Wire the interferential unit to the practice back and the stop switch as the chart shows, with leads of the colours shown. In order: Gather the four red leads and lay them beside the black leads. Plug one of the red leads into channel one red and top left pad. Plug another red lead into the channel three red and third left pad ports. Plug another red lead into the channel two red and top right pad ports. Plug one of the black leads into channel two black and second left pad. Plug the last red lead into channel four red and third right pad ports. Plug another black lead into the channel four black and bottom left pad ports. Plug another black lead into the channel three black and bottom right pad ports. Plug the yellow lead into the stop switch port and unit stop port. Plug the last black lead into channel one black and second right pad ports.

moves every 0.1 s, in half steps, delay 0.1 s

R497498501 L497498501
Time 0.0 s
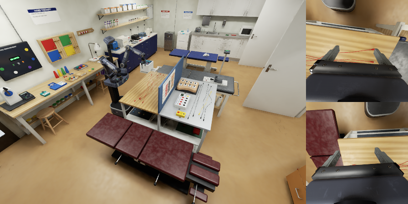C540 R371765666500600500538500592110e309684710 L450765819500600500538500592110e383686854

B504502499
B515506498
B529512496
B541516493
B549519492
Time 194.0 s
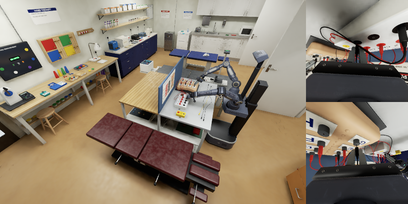C540 R670790702434571476534500406011e776708712 L625799626476571566406500465010e696719549

hold
R503514499 L503512499
R504522499 L503522499
R504526499 L503526499
R504530499 L505528497
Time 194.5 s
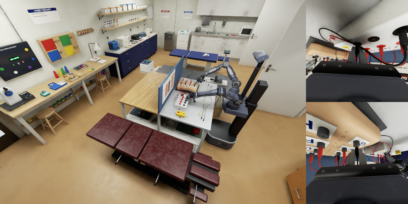C540 R670792702433570476534501406011e776709713 L625800626475571566406500465010e696720549

R505528497 L504528499
L505518497
R503510499 L503512499
R503504499 L503504499
R503498499 L503500499
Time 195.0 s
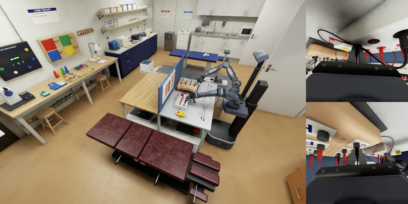C540 R670793702433570476534501406011e776710714 L625801626475570567406500465010e695721548

R503494499 L503496499
hold
hold
hold
R503494499500500500515 L503496499500500500515
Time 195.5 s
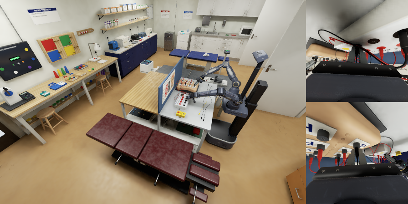C540 R670793702434571476534500406011e775709712 L625801626476571566406500465010e696720549

hold
hold
hold
L503496499
hold
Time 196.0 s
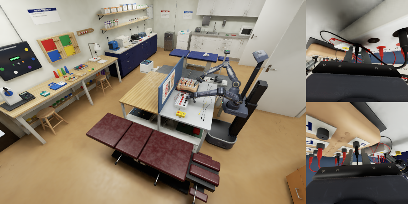C540 R670792701434571476534500406026e775709712 L625801626476571566406500465025e696720549

R506498502 L503496497
R520480509 L509478480
R541462515500500500497 L517458459498500499497
R558456516506498494500 L525448443491504501500
R564458516511494487500 L529446436481508500500
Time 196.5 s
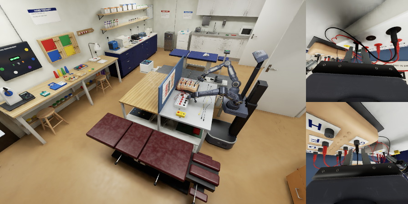C540 R676787704435572476534500406026e781706712 L627795620476572565406500466025e699716546

R562464516514490481500 L530450432473510500500
R560474517518490476500 L530454432468512502500
R560480515521488475500 L531460430464514501500
R565482514522488476500 L531462428462514501500
R570490516523488474500 L533470429464514501500
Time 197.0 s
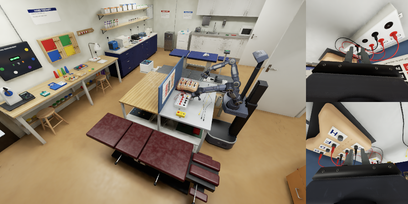C540 R693779708452586484544508410023e789694703 L635782601481587545403490478022e711701546

R572496519523488474500 L534480425466514500500
R570502518521488473500 L534492420465514499500
R568508517521488473500 L535500417462514501500
R567514519522488476500 L534510419464514501500
R568518517522488476500 L534516420466514502500
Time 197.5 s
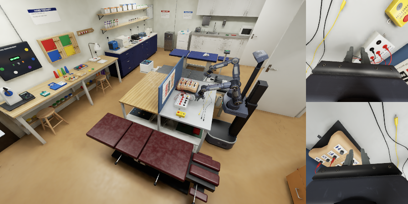C540 R712780713475597499556514419023e794689696 L644779579484597515401484495022e721693546

R568518517523488474500 L534520420464514501500
R568520517521488473500 L533520422464512501500
R567522519521488473500 L534520420464512501500
R567520519523488474500 L533518422466514502500
R567520519523488474500 L533518422466514502500
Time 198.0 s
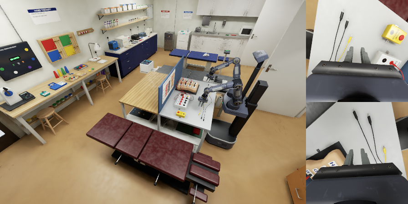C540 R730786719499598519569514429023e796687693 L653785557482597484402484514022e727690545

R565520519523490474500 L533520422464512501500
R563524518522490476500 L530524426464512501500
R562530518523488474500 L529530429464514501500
R554540515523488474500 L526538439468512500500
R546548515523488474500 L520546452470512501500
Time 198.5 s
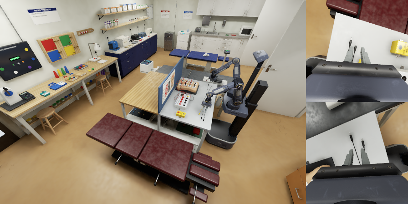C540 R748793724519589541580510440023e794686691 L660793536477587456405490531022e730688546

R532552510523488474500 L510552468470512501500
R526556510523488474500 L507556477470512501500
R517550507520488477500 L505550485474510502500
R513540504514492481500 L506540489480508502500
R510520501507496490500 L504520493489504501500
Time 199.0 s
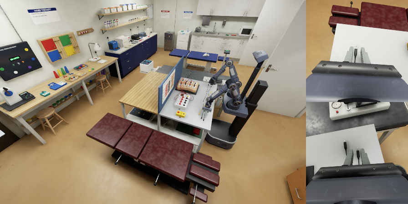C540 R755807727533573560587501451023e774694692 L662807529471573438409499542022e717695553

hold
hold
hold
R500500500
hold
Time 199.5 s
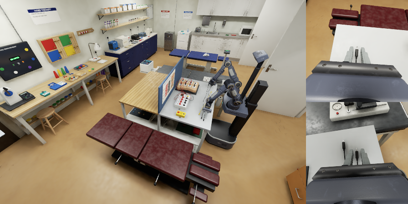C540 R755809727534571562588500452023e769697691 L663809528470571436410500543022e714697555

R500514500 L502512501
R500536500 L502536501
R498544499 L500546500
R498534499 L500534500
R502518501 L502518501
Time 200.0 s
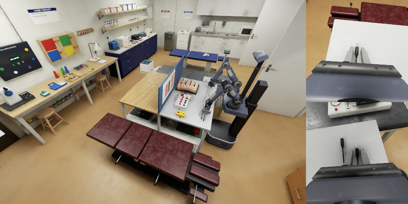C540 R755816727535571562588499452023e764701692 L662816529470571436410500543022e709701557

R504510501 L504508501
L502502501
hold
R502500501500500500477 L500500500500500500477
hold
hold
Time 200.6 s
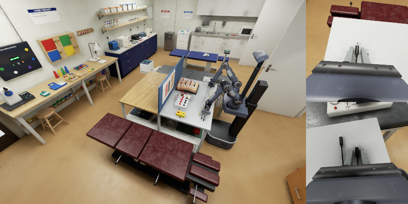C540 R755818727534571562588500452023e762703693 L663818529470571436409500543022e707703558

R503500499
hold
L503500499
hold
hold
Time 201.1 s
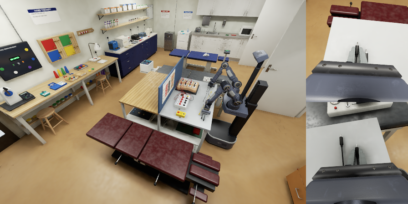C540 R755818727534571562587500452011e762703693 L662818529470571436410500543011e707703558

R500480494 L505480506
R495458490499502502500 L506458513502498501500
R484432491493506510500 L498430525512494502500
R471412493484508518500 L488412536522488503500
R465404497480510523500 L482402543528484503500
